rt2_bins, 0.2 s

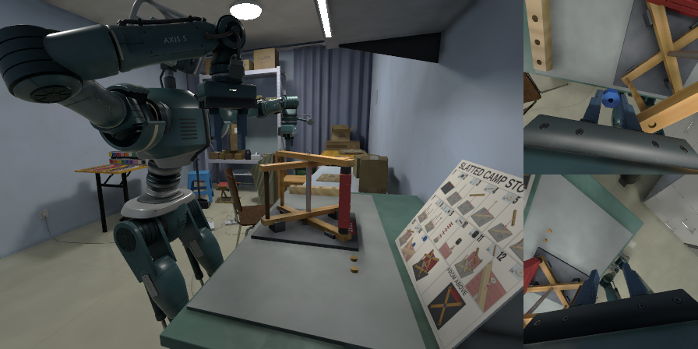R 377 -283 335, -1 -1 -100, -65 -76 2, 43. L 383 275 250, 0 0 -100, -1 -100 0, 29. Base. Camera 607 -764 375, -31 93 -19, 95 31 -3

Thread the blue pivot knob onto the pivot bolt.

0 128 128 128 128 128 128 156 158 117 140 128 129 156 253 128 128 128
